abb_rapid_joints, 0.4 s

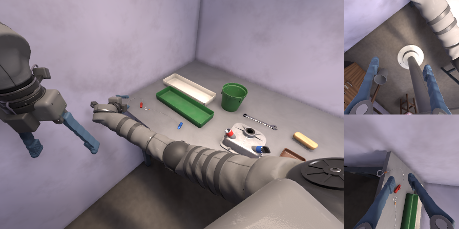R joints 45 -6 -33 54 -13 -82 3, 795 -138 65, 75 -46 -49, 41 -26 87, 37. L joints 112 32 -95 116 -104 107 -155, 415 83 288, 0 0 -100, -41 -91 0, 124. Camera 92 -39 630, 62 -34 -70, -48 -88 0
T_ROB_R: MoveAbsJ [45.3,-6.2,-33.0,54.1,-13.2,-81.6,3.5], vmax, fine, tool0;
T_ROB_R: g_MoveTo 36.7;
T_ROB_L: MoveAbsJ [112.4,32.0,-95.1,115.8,-103.9,106.9,-155.5], vmax, fine, tool0;
T_ROB_L: g_MoveTo 124.0;

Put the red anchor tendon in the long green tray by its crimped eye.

T_ROB_R: MoveAbsJ [43.9,-8.8,-35.4,50.2,-17.5,-80.2,8.6], vmax, fine, tool0;
T_ROB_L: MoveAbsJ [112.4,32.0,-95.0,115.8,-103.9,106.9,-155.4], vmax, fine, tool0;
